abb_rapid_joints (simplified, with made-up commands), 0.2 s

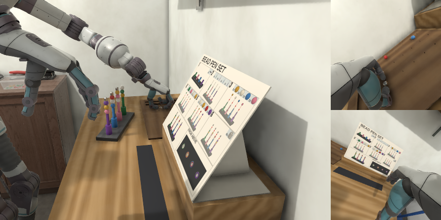R joints 67 85 -75 136 -136 60 -118, 488 -349 289, 0 0 -100, 100 0 0, 119, tips 21 -14 152, 30 130 154, 6 130 155. L joints 48 57 -71 90 27 -39 58, 681 373 7, 5 0 -100, -100 -2 -5, 12, tips 24 -35 133, 26 -81 135, 9 -54 93. Torso joints 566. Base. Camera 720 -845 482, -1 93 -37, 100 1 -1
T_ROB_R: MoveAbsJ [66.6,85.4,-74.8,135.8,-135.5,60.4,-117.6], v10, fine, tool0;
T_ROB_R: g_MoveTo 119.0;
T_ROB_R: Set_thumb [21.3,-13.6,151.9];
T_ROB_R: Set_index [29.9,129.6,153.6];
T_ROB_R: Set_middle [5.7,130.3,154.5];
T_ROB_L: MoveAbsJ [48.3,56.7,-70.7,90.3,27.4,-39.5,57.7], v10, fine, tool0;
T_ROB_L: g_MoveTo 12.2;
T_ROB_L: Set_thumb [23.9,-35.0,133.1];
T_ROB_L: Set_index [25.8,-81.1,135.5];
T_ROB_L: Set_middle [8.7,-54.1,92.6];
Set_torso [565.7];
Set_base [0.0,0.0,0.0];

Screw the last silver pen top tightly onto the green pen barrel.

T_ROB_R: MoveAbsJ [66.7,85.4,-74.7,135.8,-135.5,60.4,-117.6], v10, fine, tool0;
T_ROB_R: Set_thumb [21.2,-13.5,151.9];
T_ROB_R: Set_index [30.0,129.5,153.6];
T_ROB_L: MoveAbsJ [48.2,56.7,-70.7,90.2,27.1,-39.3,57.9], v20, fine, tool0;
T_ROB_L: g_MoveTo 11.6;
T_ROB_L: Set_thumb [24.0,-35.2,133.6];
T_ROB_L: Set_index [25.6,-80.0,135.5];
T_ROB_L: Set_middle [8.8,-54.2,92.2];
Set_base [0.2,0.0,0.0];
